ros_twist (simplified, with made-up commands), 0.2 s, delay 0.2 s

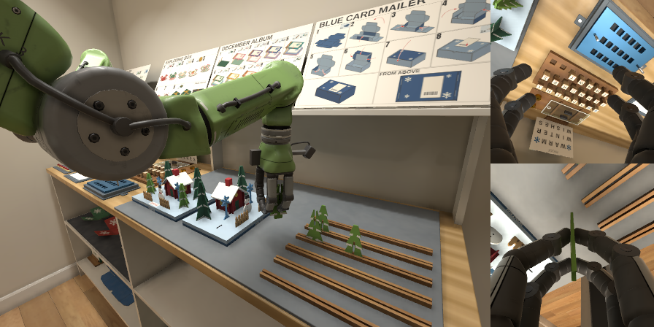R 429 -197 115, 1 8 -100, -58 -81 -7, 0, tips 19 -6 145, 18 6 146, -18 5 145, -18 -4 145. L 412 465 235, 16 13 -98, -53 85 2, 85, tips 18 50 147, 18 -51 146, -18 -51 146, -18 51 146. Base. Camera 36 -446 348, 75 61 -27, 62 -78 -5

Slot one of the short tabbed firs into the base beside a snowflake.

right_twist: {linear: {x: -0.058, y: 0.193, z: -0.002}, angular: {x: 0.07, y: -0.10, z: 0.76}}
right_gripper: {position: 0.000}
right_thumb: {thumb_x: 0.000, thumb_y: 0.000, thumb_z: 0.000}
right_index: {index_x: 0.000, index_y: 0.000, index_z: 0.000}
right_middle: {middle_x: 0.000, middle_y: 0.000, middle_z: 0.000}
right_ring: {ring_x: 0.000, ring_y: 0.000, ring_z: 0.000}
left_twist: {linear: {x: 0.000, y: 0.000, z: 0.000}, angular: {x: 0.00, y: 0.00, z: 0.00}}
left_gripper: {position: 0.085}
left_thumb: {thumb_x: 0.000, thumb_y: 0.000, thumb_z: 0.000}
left_index: {index_x: 0.000, index_y: 0.000, index_z: 0.000}
left_middle: {middle_x: 0.000, middle_y: 0.000, middle_z: 0.000}
left_ring: {ring_x: 0.000, ring_y: 0.000, ring_z: 0.000}
cmd_vel: {linear: {x: 0.000, y: 0.000}, angular: {z: 0.00}}
